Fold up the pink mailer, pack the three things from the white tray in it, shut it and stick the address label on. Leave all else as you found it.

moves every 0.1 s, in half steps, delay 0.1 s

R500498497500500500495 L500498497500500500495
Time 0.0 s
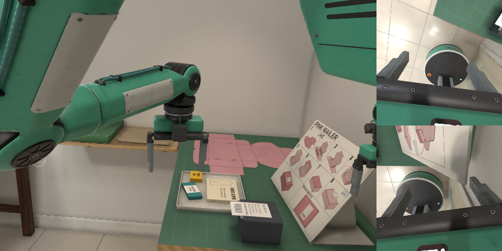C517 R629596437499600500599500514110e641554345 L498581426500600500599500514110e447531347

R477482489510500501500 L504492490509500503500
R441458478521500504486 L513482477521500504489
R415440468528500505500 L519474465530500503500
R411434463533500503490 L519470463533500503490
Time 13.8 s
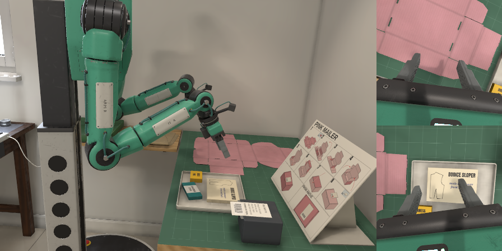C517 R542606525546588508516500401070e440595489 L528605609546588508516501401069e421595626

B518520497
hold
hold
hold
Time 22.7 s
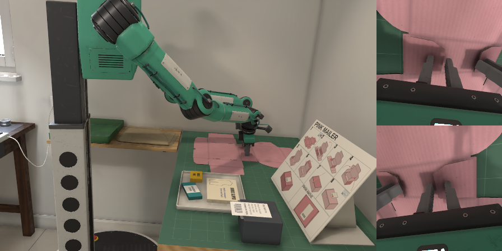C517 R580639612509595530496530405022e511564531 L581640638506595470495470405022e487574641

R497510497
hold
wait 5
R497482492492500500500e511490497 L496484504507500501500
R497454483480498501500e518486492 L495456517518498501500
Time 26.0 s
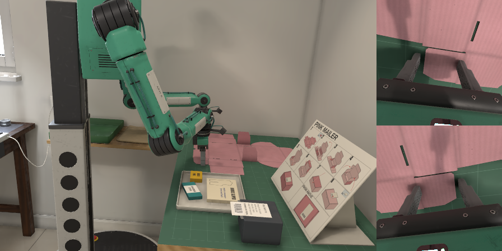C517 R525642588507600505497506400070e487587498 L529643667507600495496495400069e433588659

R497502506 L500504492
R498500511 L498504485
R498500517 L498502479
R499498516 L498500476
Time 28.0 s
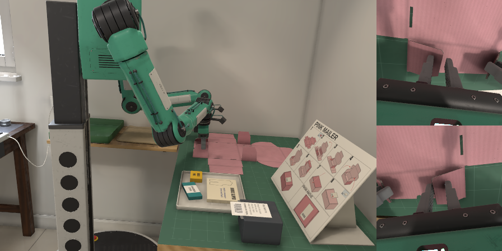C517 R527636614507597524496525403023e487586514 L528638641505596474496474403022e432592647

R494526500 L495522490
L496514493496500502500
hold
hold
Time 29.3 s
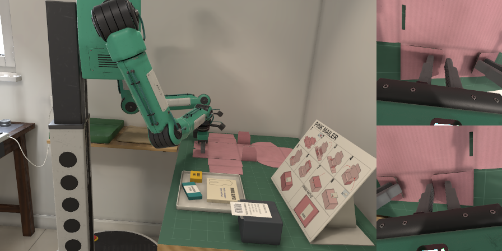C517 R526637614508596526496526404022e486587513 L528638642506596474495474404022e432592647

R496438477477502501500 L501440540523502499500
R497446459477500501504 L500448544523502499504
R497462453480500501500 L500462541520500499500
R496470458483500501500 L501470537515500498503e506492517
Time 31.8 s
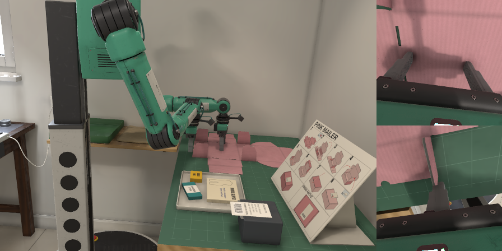C517 R512634601500600500495500400000e485587512 L553643638507600499481500402096e457588646

R527466498
R535464497
R544466497
R552472497
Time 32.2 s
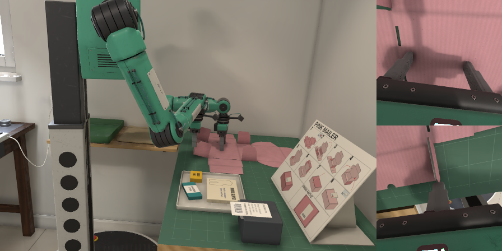C517 R516628601499600500495500400000e489585514 L553643638507600499481500402096e457588646

R558478497
R559486495
R562496495
R559504495e533482500
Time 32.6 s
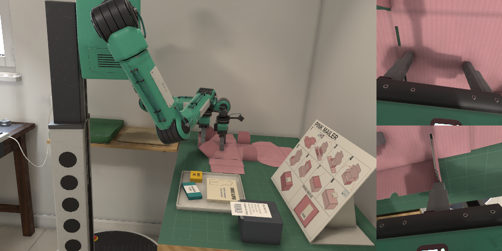C517 R527623600499600500495500400000e495581515 L553643638507600499482500402096e457588646

R549512494
R535514495
R518512495
R504506498
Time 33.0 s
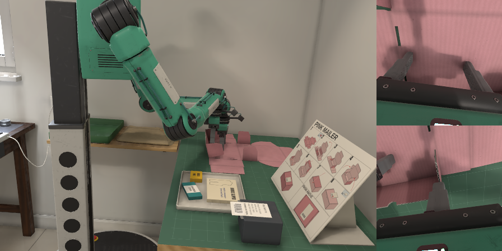C517 R536624600500600500494500400000e499579516 L553643638507600499482500402096e457588646

R501482499
R504460493500500500511
R526470464504500498500
R547498429506500500522
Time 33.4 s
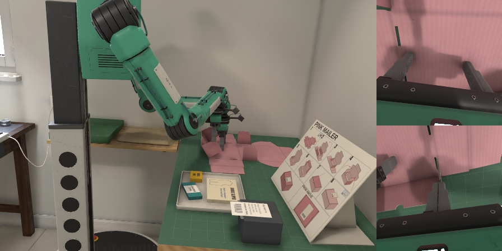C517 R537619599500600500495500400011e500579513 L553643638507600499482500402096e457588646

R558516409507500501500
R556520407508500500522
R534540414506500500500
R512562423503500500517e485510431
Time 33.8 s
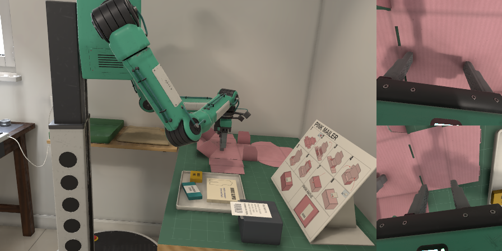C517 R549622580501600506495506400054e500580496 L553643638507600499482500402096e456588646

R501582435500500500500
R498586449
R496564472
R498534490
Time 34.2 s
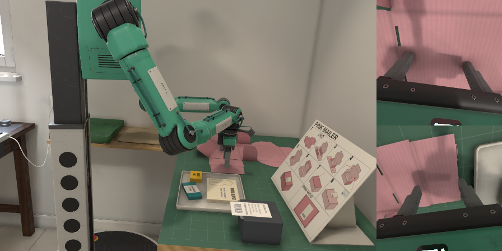C517 R549640567500600506495506400070e496583488 L553643638507600499482500402096e456588646

R500518500
R499514501
R499508501
hold
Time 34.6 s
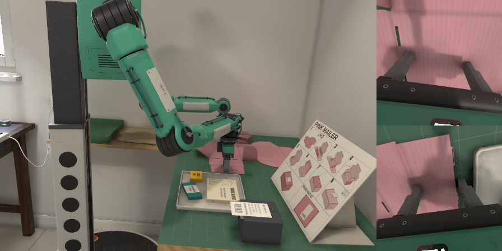C517 R549643567500600506494506400070e495583488 L553643638507600499482500402096e456588646

hold
R504502507500498500500
R508500512
R512500517503496500500
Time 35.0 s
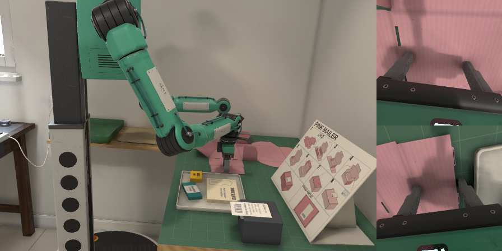C517 R550643568500600505495505400070e496583490 L553643638507600499482500402096e456588646

R510496515
R509490514
R506482514
R503474514
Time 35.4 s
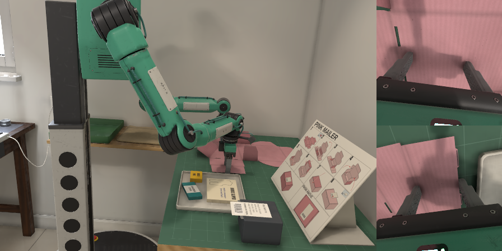C517 R551641569500600505496505400071e497582491 L553643638507600499482500402096e457588646

R502466518
R501460525
R503456532504498498493
R503460535
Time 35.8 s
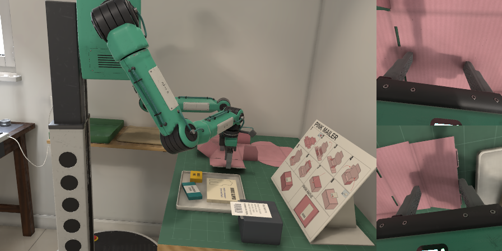C517 R551634571500600505497505400067e499581492 L553643638507600499482500402095e456588646

R501466534504500498488
R501476528
R502478518501500499487
R516460501501500496500
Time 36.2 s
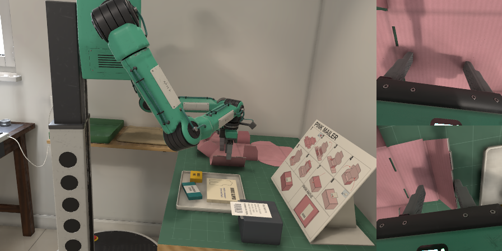C517 R551628576500600505497505400043e501580495 L553643638507600499482500402095e456588646

R535444489500500492483e528480491
R571454498497500483500e544470506
R601474518493500475474e549464532
R614486533492502471500e550460549
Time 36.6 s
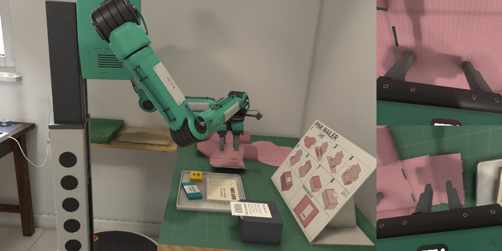C517 R565619576512599503497503400005e508575497 L553643638507600499482500402095e456588646

R612492539493502472500
R598506553496500477500
R583520569498500482500
R575526581498500485500
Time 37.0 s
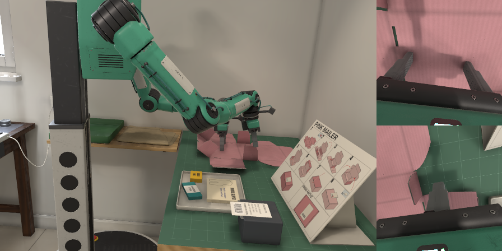C517 R586621587528596499496500400000e516566512 L553643638507600499482500402095e456588646

R569532578500500486500
R539558550501498490500
R505580515
R491558497
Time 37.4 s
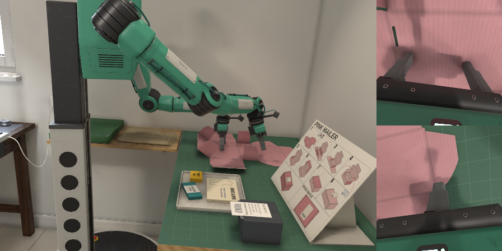C517 R595633598534594499497500400000e517559531 L553643638507600499482500402095e456588646

hold
hold
hold
hold
hold
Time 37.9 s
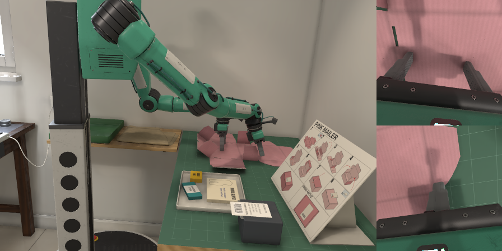C517 R595635598534594499497500400000e516560531 L553643638507600499482500402095e456588646

hold
R499502501
hold
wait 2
R487494505
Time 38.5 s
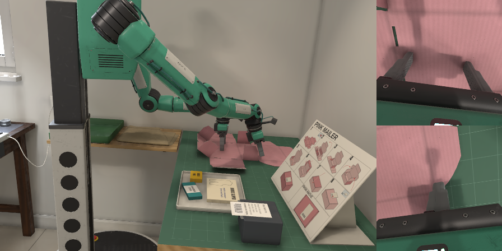C517 R595636598534594499497500400000e516559532 L553643638507600499482500402095e456588646

R478490509500498500500
R476482508
R475476504
R469470501e499514472
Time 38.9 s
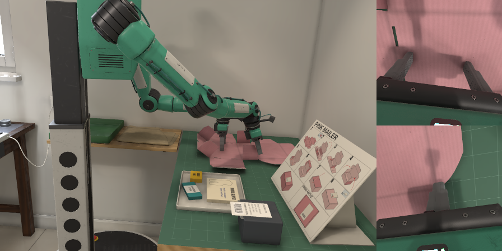C517 R591632600534594500498500400000e515562528 L553643638507600499482500402096e456588646

R465466500
R458466501
R449474502
R442482501
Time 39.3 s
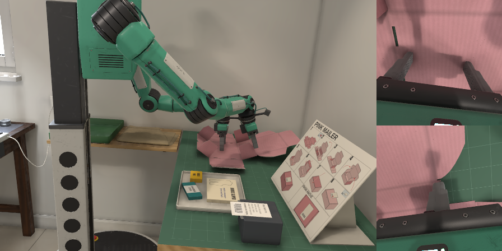C517 R584625600535594500498501400000e514566522 L553643638507600499481500402096e456588646

R439492501
R438500502 L493524499
R439508501
R446516499
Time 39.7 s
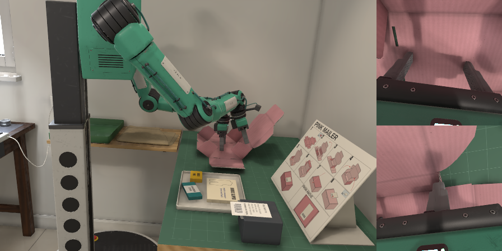C517 R573622600535594500498501400000e509571518 L553643638507600499481500402096e456588646

R455520499e485516489
R465520500
R479518499 L494516500
R490512499 L496478504501496501500
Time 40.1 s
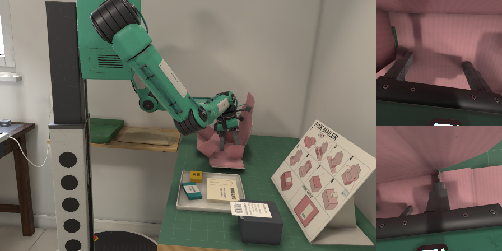C517 R564624600535594500498500400000e506574516 L553643638507600499481500402096e456588646

L495434512501498501490
L486406517503522500500
L471410519503548503472
L462424520503562503500
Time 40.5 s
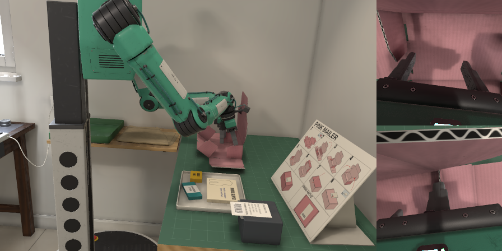C517 R563625601534594500498500400000e506574516 L551629641506600500472502404075e455586653

L463436523503566503487
L465460525504566501500
L467482527503566500495
L467492527504564498500
